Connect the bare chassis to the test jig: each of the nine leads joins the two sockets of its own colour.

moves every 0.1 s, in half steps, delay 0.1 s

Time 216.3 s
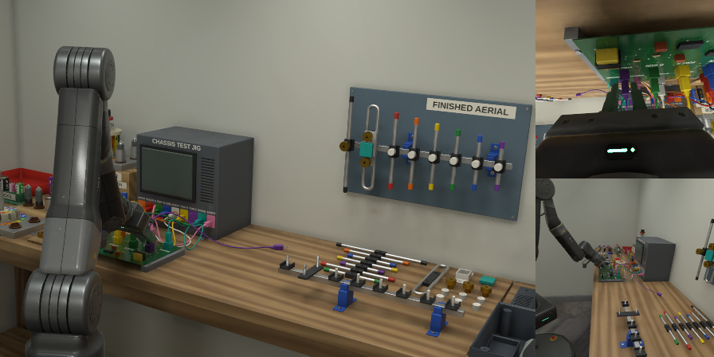C514 R431648677537567564413501549021e414535588

R495422478502502496500
R513404492499502494500
R531404504495496491500
R542416511488490485506
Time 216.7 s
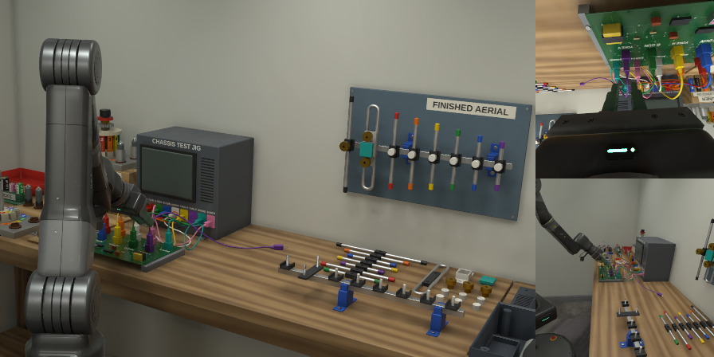C514 R431630674540566564413504550021e411530569

R553438520479482474500
R561460523469474463500
R572484526458464453500
R578498527451458445500
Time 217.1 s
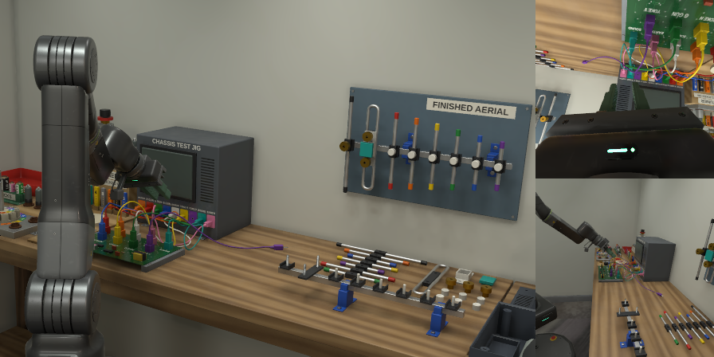C514 R443618678544568559410530532027e412530569

R580506527445454444500
R582508527441452445500
R582510527440452449500
R580510527438450453500
